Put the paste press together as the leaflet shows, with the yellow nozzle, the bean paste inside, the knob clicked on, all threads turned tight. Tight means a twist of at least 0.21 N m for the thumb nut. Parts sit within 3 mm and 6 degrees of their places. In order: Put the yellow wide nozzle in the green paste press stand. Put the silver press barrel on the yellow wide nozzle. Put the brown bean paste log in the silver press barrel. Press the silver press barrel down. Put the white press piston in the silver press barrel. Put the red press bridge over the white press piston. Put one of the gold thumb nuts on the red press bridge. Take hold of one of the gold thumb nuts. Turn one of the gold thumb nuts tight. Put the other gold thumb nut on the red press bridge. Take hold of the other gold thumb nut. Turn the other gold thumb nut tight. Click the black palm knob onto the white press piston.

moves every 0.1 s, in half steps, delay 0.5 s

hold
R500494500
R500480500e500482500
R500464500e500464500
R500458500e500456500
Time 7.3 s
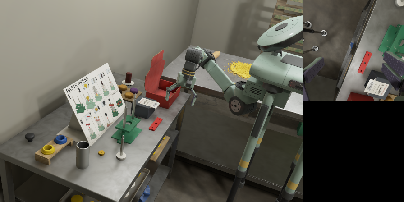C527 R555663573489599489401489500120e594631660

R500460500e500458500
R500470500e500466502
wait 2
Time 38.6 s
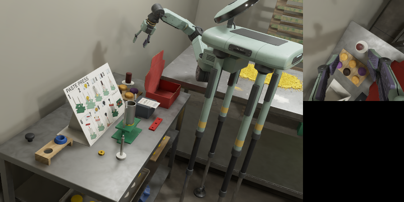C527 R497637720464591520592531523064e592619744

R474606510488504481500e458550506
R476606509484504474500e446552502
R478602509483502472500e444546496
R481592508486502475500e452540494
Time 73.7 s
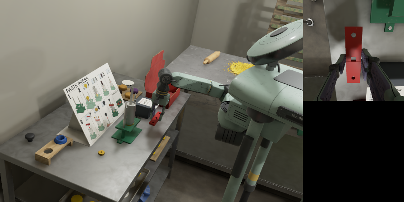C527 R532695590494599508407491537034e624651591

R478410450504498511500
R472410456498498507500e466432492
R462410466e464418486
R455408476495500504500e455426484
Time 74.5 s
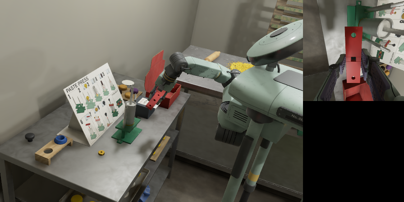C527 R523657568471592525413464532034e619628588

R437424500482500474500
R434442502482500474500
R442496501485500477500
R460550500491500484500
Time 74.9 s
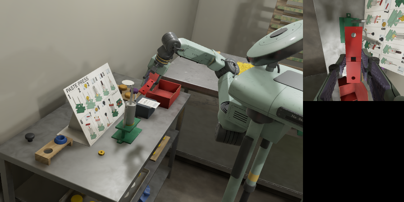C527 R511637567476596516411472535034e603615585

R480564502495502491500
R494546502
R500524500500500500500
hold
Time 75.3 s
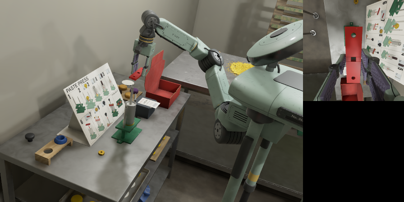C527 R497627566496600502407495537034e579607578

hold
hold
R500508500
R500516500
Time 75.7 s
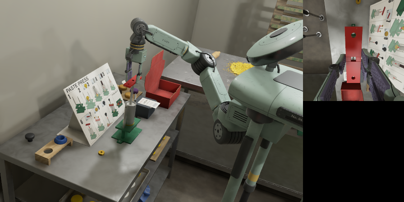C527 R495637567500600500407500537034e577612579

R500518500
R500514500
R500510500
R501506502
hold
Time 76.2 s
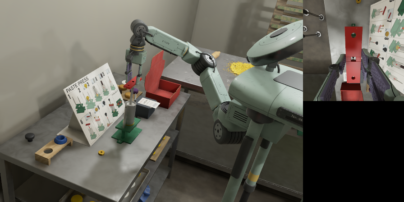C527 R495639567500600500407500537034e577613580

R500500500
hold
hold
R502504499
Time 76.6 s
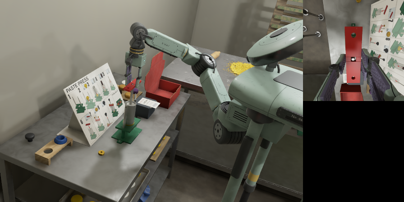C527 R495641567500600500407500537034e577614581

R502510501
R502510501
R500508500
R500506500
R500504500
hold
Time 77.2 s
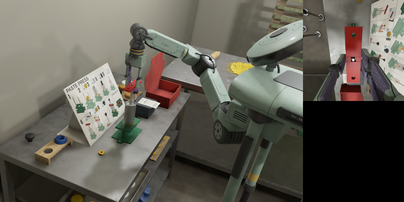C527 R495643567500600500407500537034e578614581

hold
R499516498
R499534496
R499546498
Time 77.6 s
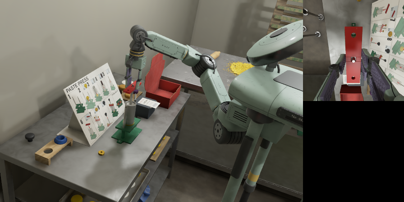C527 R495644567500600500407500537034e578615582

R499548498
R500546500
R500542500
R500534500
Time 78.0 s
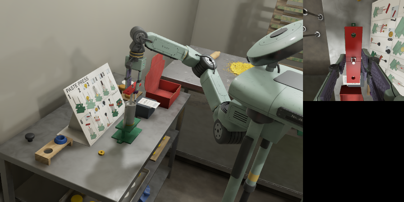C527 R495648566500600500407500537034e579617583

R502530499
R500528500
R500524500
R500514500
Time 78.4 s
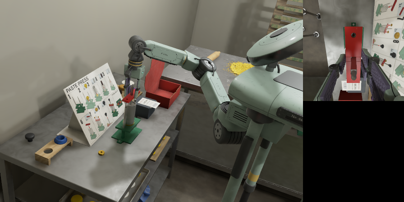C527 R495658566500600500407500537034e580621585

R500506500500500500510
R500502500
hold
hold
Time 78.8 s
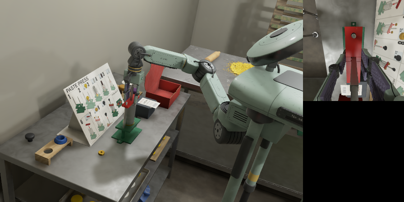C527 R495664566500600500407500537034e580624586

hold
hold
hold
hold
hold
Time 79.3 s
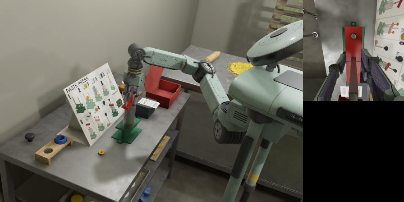C527 R495665566500600500407500537034e581625587

hold
R500484500
R500464500
R499438498
R500418500
R500404500501502504500
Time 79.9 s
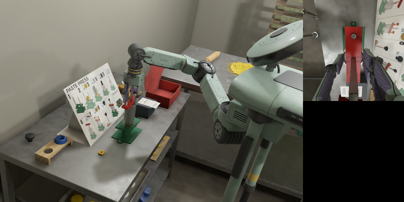C527 R495665566500600500407500537044e580625587

R499400504505504509500
R495400510510508518500
R493408519513512523500
R491418532515514527500
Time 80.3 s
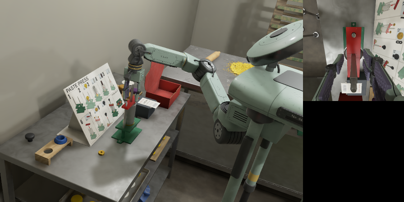C527 R495655566500600500407500537044e579619584

R485428546515516527504
R479442567514516525500
R475458581512516519500
R475480589514516517500e493520511
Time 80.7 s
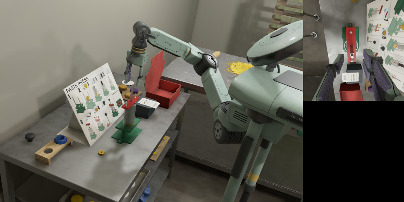C527 R494634568490599505409489541044e582609579

R474496587514514517500e493532519
R479508569510510514500
R487510548507506508500
R494506523
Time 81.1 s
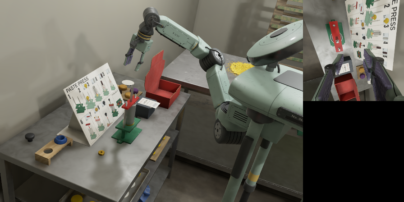C527 R491619579474595517418469549048e585605578

hold
hold
hold
B501500500
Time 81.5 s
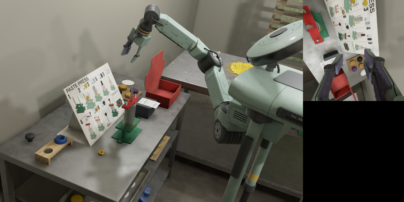C527 R486618596466590527427457553048e584610581

B507500500
B520501499
R497504503500500500500 B534503499
B546505499
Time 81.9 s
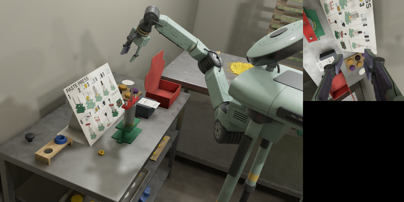C527 R486619597466590528428456553048e585610581

B554505499
B561505498
B562505498
B561505498
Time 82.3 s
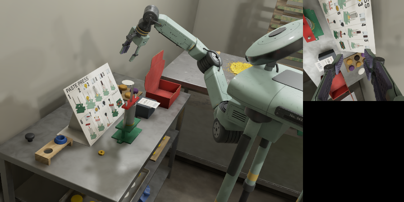C527 R482618601465589528428455553048e579610586

B555505499
B546504499
B536503499
B523502499
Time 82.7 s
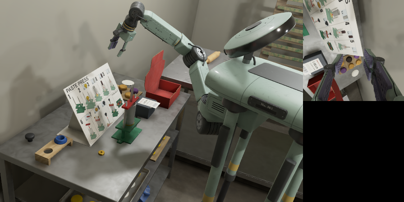C527 R463619616466590528428456553048e559610601

B510501500
hold
hold
hold
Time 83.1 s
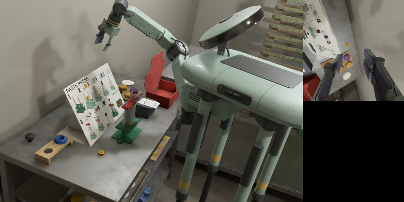C527 R445619630466590528428456554048e543610613

hold
hold
hold
R495512512497500499500
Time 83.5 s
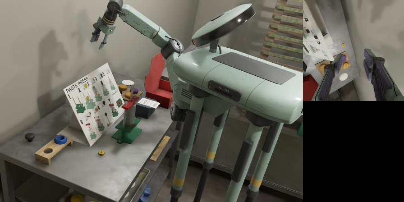C527 R442619632466590528428456554048e541610615

R492528528496502499500
R487552546493504498500
R486566555493504498500
R483580560496506499500
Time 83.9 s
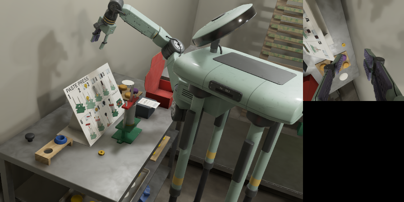C527 R442619633466590528428456554048e541610615

R483590560498508501500
R485594553501510504500
R487598550506510506500
R489600543506510506500
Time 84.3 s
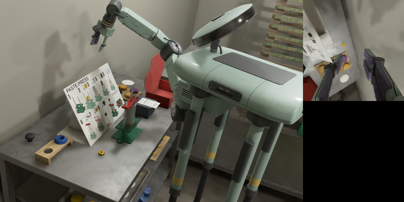C527 R440629641468591525429459557048e539615617

R490600535499510504500
R493604530487508500500
R495602525477506495500
R495594516470504493500
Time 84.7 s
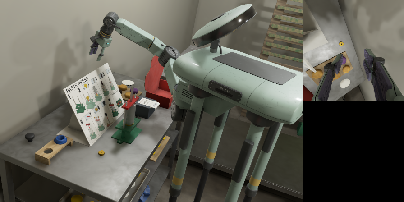C527 R436649653468591527433458561048e539626622

R497586509467504494500
R498578507465502494500
R497576505465502494500
R499580503467502494500
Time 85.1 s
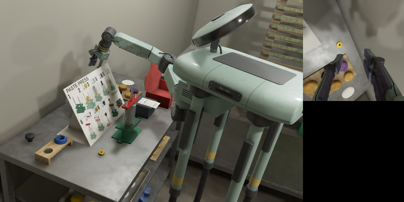C527 R435671660470593522437463569048e538637624

R499580503471502495500
R501568502480500496500
R500548500491500499500
R500524500
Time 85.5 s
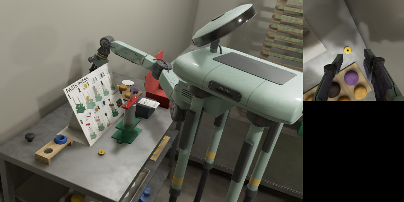C527 R434689662474597497437485577048e529647623

R500508500500502500500
hold
hold
hold
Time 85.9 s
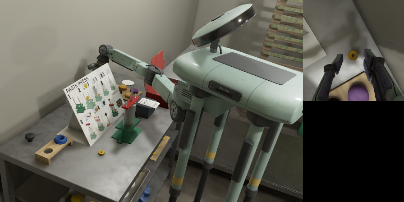C527 R434703662477596482437500578048e521654621

R502510499
R502520499
R502526499
R499522498
R500514500
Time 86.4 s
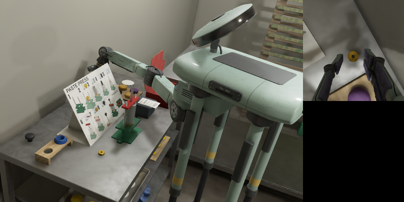C527 R434704662477596482438500579048e521654621

R500508500
hold
hold
R500500500500500500476
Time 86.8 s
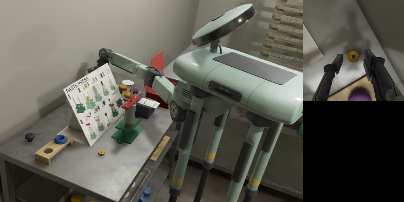C527 R434708662477596482438500579048e522657621

hold
hold
hold
hold
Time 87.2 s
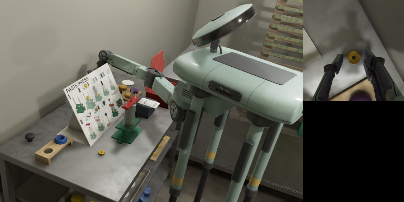C527 R434710662477596482438500579048e522657621

hold
hold
R500500500500500500495
hold
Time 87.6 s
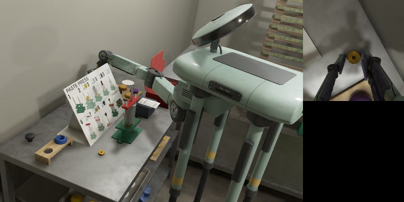C527 R434710662477596482438500579029e522657621

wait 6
R503484501
R508466499
R525444498
R544434494
R561426493
R569424493e571480519
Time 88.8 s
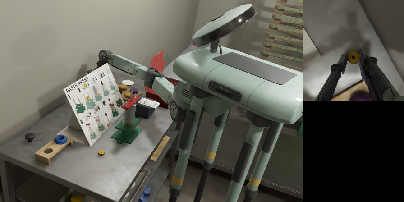C527 R434710662477596482438500579028e522657621

R573424493
R573428492
R573428492
R573424492
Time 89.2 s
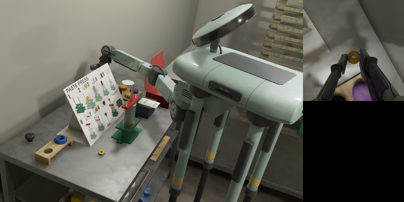C527 R441697661477596483438499579028e533652625

R571426492
R573426492e557456495
R573426492e561440487
R573426492e563428480
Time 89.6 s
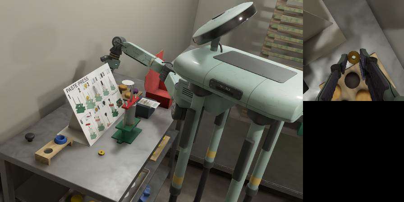C527 R456681659477596483438499579028e549646628

R573424492e558436479
R573426493e549456482
R567432493
R563436495
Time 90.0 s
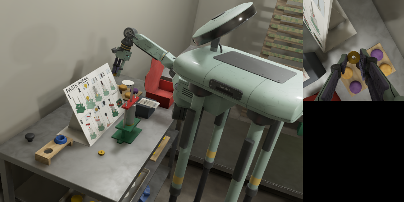C527 R472666657477596483438499579028e562637626

R547450496
R532466496
R516482499
hold
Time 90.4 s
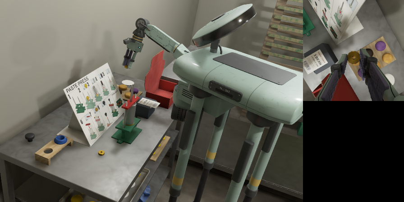C527 R488650656477596483438499579028e573627622

hold
hold
B499500500
B495504500
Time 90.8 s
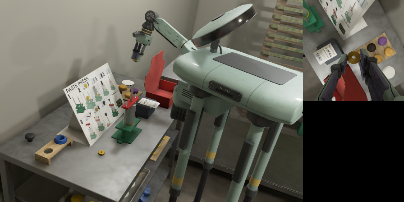C527 R497640654477596482438500579028e577623620

B487510500
B477518500
B469525500
B462530501
